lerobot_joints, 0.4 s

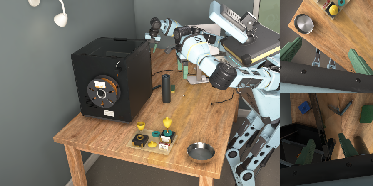R joints 112 64 -67 71 73 -98 -81, 561 -572 352, 24 -14 -96, -96 9 -25, 57. L joints 127 21 -71 86 -77 115 -110, 480 94 448, 0 0 -100, 0 -100 0, 110. Torso joints 445. Base. Camera 830 1488 1082, -7 -88 -46, -99 12 -7
{"right_j1.pos": 111.9, "right_j2.pos": 64.0, "right_j3.pos": -66.7, "right_j4.pos": 70.6, "right_j5.pos": 72.6, "right_j6.pos": -98.3, "right_j7.pos": -81.4, "right_grip.pos": 52, "left_j1.pos": 126.7, "left_j2.pos": 21.0, "left_j3.pos": -70.7, "left_j4.pos": 86.1, "left_j5.pos": -76.9, "left_j6.pos": 114.8, "left_j7.pos": -109.6, "left_grip.pos": 100, "t1.pos": 444.9, "forward.pos": 0.0, "left.pos": 0.0, "turn_left.pos": 0.0}

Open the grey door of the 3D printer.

{"right_j1.pos": 111.9, "right_j2.pos": 63.9, "right_j3.pos": -66.7, "right_j4.pos": 70.6, "right_j5.pos": 72.6, "right_j6.pos": -98.3, "right_j7.pos": -81.4, "right_grip.pos": 44, "left_j1.pos": 126.6, "left_j2.pos": 21.0, "left_j3.pos": -70.7, "left_j4.pos": 86.1, "left_j5.pos": -76.9, "left_j6.pos": 114.8, "left_j7.pos": -109.6, "left_grip.pos": 100, "t1.pos": 444.9, "forward.pos": 0.0, "left.pos": 0.1, "turn_left.pos": 0.0}
